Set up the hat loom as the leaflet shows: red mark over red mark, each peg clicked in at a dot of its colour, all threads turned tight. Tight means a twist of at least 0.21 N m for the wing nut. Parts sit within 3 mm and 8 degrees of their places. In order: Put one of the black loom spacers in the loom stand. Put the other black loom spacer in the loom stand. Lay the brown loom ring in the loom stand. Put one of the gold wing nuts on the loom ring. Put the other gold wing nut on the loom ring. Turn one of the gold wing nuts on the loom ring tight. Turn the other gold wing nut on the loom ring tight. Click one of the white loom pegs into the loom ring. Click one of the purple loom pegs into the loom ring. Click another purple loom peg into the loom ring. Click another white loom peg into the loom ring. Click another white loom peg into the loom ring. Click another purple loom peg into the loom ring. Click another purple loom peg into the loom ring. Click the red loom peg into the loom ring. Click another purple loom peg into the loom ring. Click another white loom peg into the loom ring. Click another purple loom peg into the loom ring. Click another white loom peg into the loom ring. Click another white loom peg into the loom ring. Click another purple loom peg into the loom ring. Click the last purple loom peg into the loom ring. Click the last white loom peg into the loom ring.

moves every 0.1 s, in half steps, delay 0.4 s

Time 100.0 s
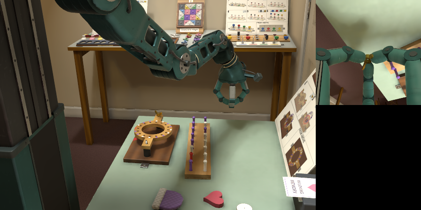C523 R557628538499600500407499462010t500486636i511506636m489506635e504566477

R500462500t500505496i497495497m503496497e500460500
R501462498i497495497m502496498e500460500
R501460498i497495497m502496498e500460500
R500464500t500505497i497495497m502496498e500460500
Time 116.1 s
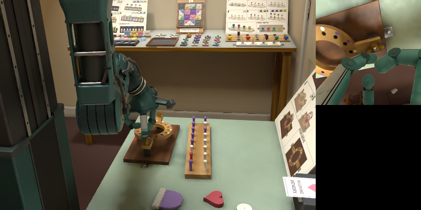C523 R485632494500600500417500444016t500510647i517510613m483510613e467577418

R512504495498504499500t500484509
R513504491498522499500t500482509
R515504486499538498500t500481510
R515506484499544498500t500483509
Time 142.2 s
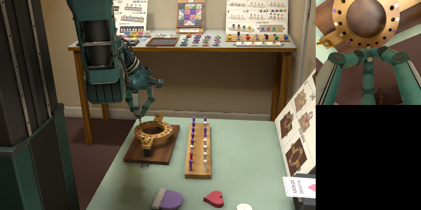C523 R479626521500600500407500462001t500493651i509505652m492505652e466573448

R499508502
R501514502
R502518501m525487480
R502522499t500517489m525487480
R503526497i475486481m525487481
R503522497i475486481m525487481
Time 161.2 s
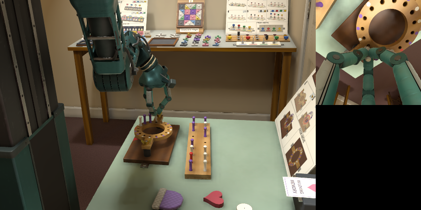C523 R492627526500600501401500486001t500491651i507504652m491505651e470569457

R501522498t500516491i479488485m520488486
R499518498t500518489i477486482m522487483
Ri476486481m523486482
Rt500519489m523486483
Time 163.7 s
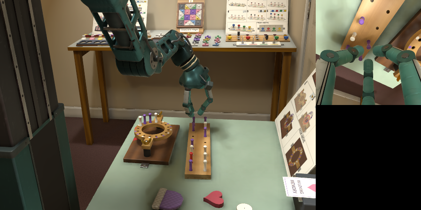C523 R530629526499600500401499515019t500482653i515509652m484509652e486561468

hold
R498502499500500500500
hold
hold
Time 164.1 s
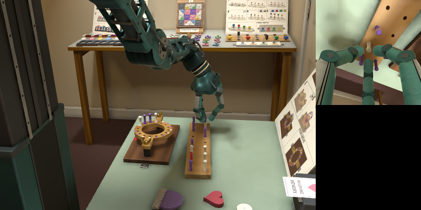C523 R533634526500600500402500519019t500482653i515509652m484509652e490557471

R500514500t500503500i498499501m502499500
R501528498t500505500i497498501m504497500
R499528498t500505500i496498500
R498518499t500505500i495497500m505497500
R499508502t500505500i495497500m505497500
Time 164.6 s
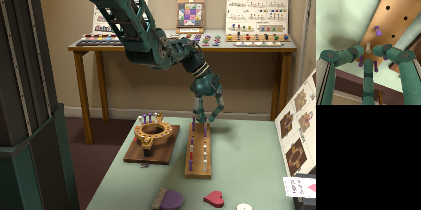C523 R533635526500600500402500519018t500483653i515509652m485509653e490557472

Rt500505500i495497500m505497500
Rt500506500i495497500m505497500
Rt500505497i493496496m507496496
R501490498t500512492i483490488m516490488
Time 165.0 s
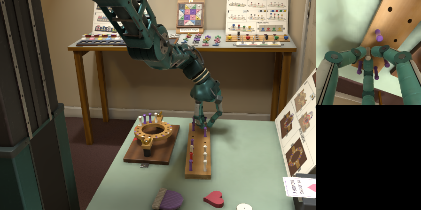C523 R533639526500600500402500519008t500488653i511506653m489506653e491555474

R498478499t500519486i475485479m525486479
R485460500t500521487i474485479m526485479
R469448499500502500500
R440452497500504500500t500519488m525486481
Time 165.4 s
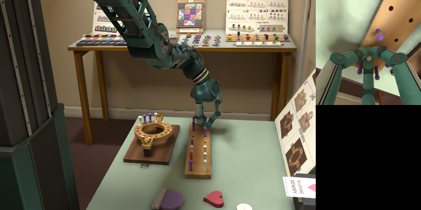C523 R533639526500600500402500519003t500491653i509505654m491505653e491555473

R418462497
R406470495500504500500
R406474495
R411478497498502501500
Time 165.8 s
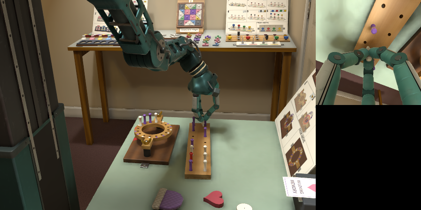C523 R526629525500600501402500521001t500492652i508505652m492505652e485561468

R421484498498504501500
R440496499
R457510498
R478518498
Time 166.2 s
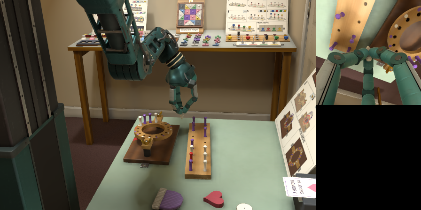C523 R506623525501600501403500523001t500492652i508505652m492505652e476565463

R494520498499500502500
R500512500
hold
hold
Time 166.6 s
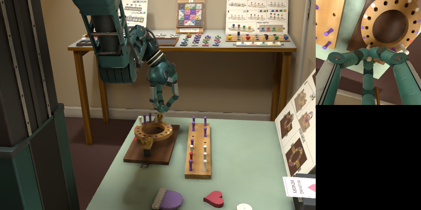C523 R497624524501600500403501524001t500492652i508505652m492505652e472566463

R500500500
hold
R498504499
R498508499
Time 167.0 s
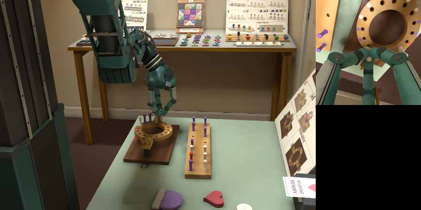C523 R496626524500600500403500524001t500492652i508505652m492505652e472566463

R500514500
R500518500
R500522500
R501526498
R501522496
hold
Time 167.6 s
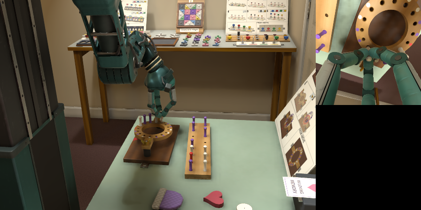C523 R496628524500600500403500524001t500492652i508505652m492505652e472566463

R501512498
hold
Rt500515492i481489487m519489487
R501510498t500505497i493496496m507496496
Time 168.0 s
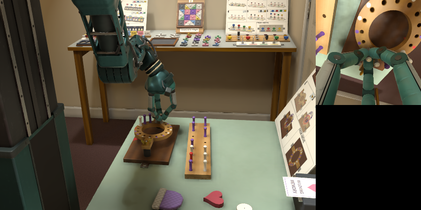C523 R496630524500600501403500524001t500492651i508504652m492505652e472566463

R501506498t500499500i501500500m499500500
R501504498t500499500
R501500498t500498500i501501500m499501500
R501498498t500498500i501501500m499501500
R499492498t500494500i505503500m495503500
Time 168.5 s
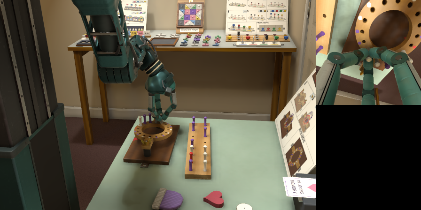C523 R496630524500600501403500524003t500491652i509505652m491505652e472566463

R498474499t500493500i506504500m494504500
R501456498500502500500i505503500m495503500
R512454487500508500500
R525464470500512500500
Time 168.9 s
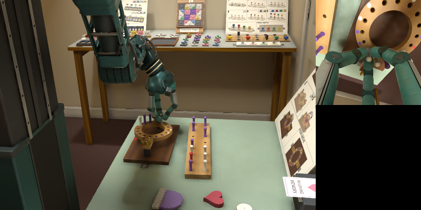C523 R496630524500600500403500524009t500488652i511506652m489507652e472566463

R544488450500518500500
R556514435500522500500
R560528430500522500500
R558530431498522499500
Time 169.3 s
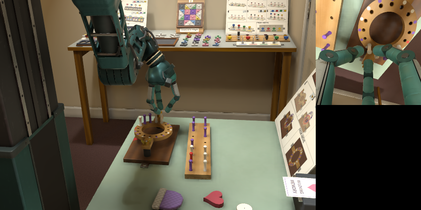C523 R499621521500600501404500529020t500482652i516509652m484509652e473567461

R553528439498520499500
R547528447500518500500
R533530460500516500500
R522530473501512498500
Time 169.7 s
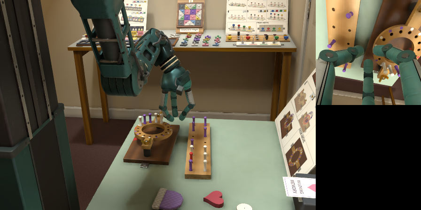C523 R511625507500600501411499545020t500482652i516509652m484509652e476571451

R510526486
R503518497
R500508500498500499500
R499502502
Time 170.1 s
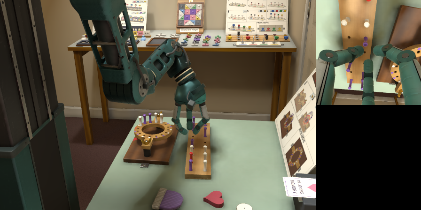C523 R519632497500600501417499555020t500482652i516509652m484509652e478572446

hold
hold
R500514500t500502500i498499500m502499500
R500528500t500504500i496498500m504498500
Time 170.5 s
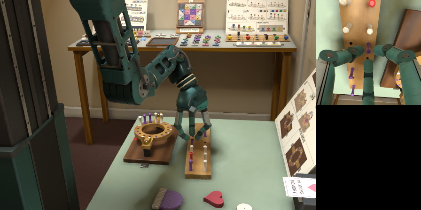C523 R520634497500600500417500555020t500482652i516509652m484509652e478572446

R500528500
R499518502t500504501i496497500m504497500
R500508500t500504501i496497500m504497500
Rt500504500i496497500m504497500
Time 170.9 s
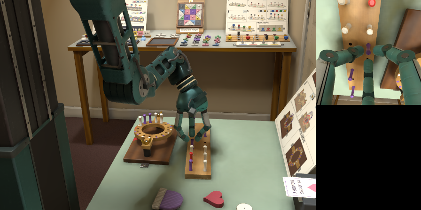C523 R519638497500600500417500555015t500485652i514508653m486508653e478572447

Rt500506500i495497500m505497500
R500498500t500506500i495497500m505497500
R500490500t500507496i490494494m510494494
R497478503t500515490i481489485m519489485
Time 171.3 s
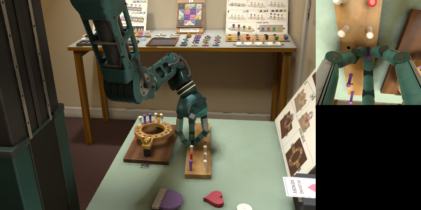C523 R520640497500600500417500555006t500489653i510506653m490506653e479572447

R484464518t500521485i473485477m526485477
R468454537500498500500t500520487i475486480m525486480
R452450557500496500500
R441454572500494500500
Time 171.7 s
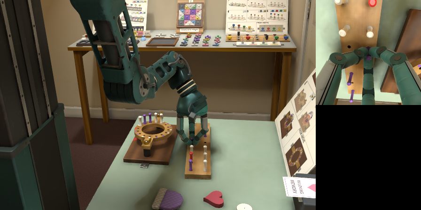C523 R519637497500600500417500555002t500491653i508505653m492505653e478572447

R441460572
R448468564499496502500
R458484550
R471500535
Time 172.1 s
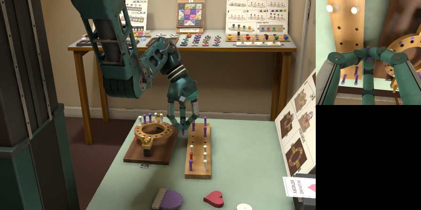C523 R510627509501600500415500553001t500492652i508504652m492505652e477570454

R484514518
R494518505502498501500
R500512500
hold
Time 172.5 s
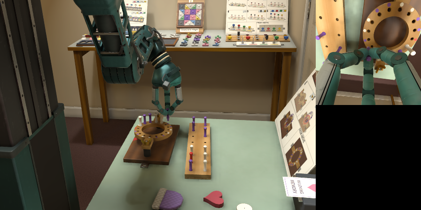C523 R500623520500600500414500551001t500492652i508504652m492505652e474565464

hold
hold
R501504498
R501508496
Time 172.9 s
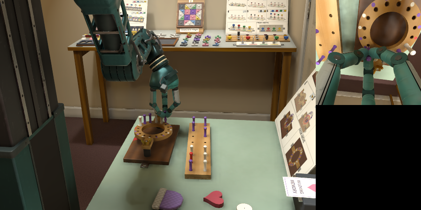C523 R500626521500600501414500551001t500492652i508504652m492505652e474565464

R501512498
R500518500
R500522500
R501526498
R501522498
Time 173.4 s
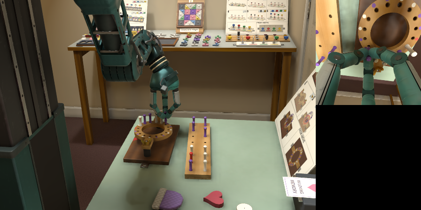C523 R500628521500600501414500551001t500492652i508504652m492505652e474565464

hold
hold
R501508498t500514492i481489487m519490487
R501506498t500505497i493496496m507496496
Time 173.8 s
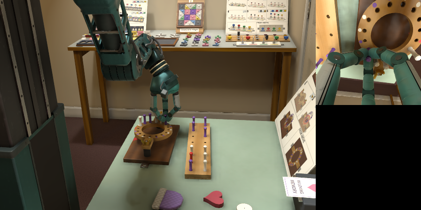C523 R500630521500600501414500551001t500492652i508504651m492504651e474565465

R501504498t500499500i501500500m499500500
R501500498t500499500
R501498498t500498500i501501500m499501500
R499494498t500498500i501501500m499501500
R499476498t500494500i505503500m495503500
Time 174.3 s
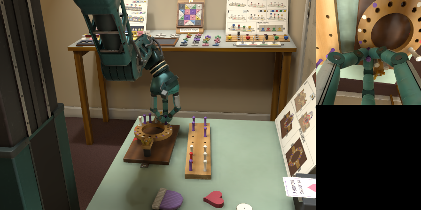C523 R500630521500600501414500551002t500491652i508505652m492505652e474565465

R502456501t500494500i506503500m494503500
R518454503498492499500t500495500m495503499
R537466509498484499500m497501500
R560496517500480500500
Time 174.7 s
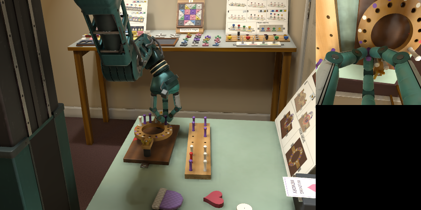C523 R500628521500600501414500551009t500487652i511506652m488507652e474565464

R577526522500478500500
R577540521500476500500
R567538520502478501500
R546536513502484501500
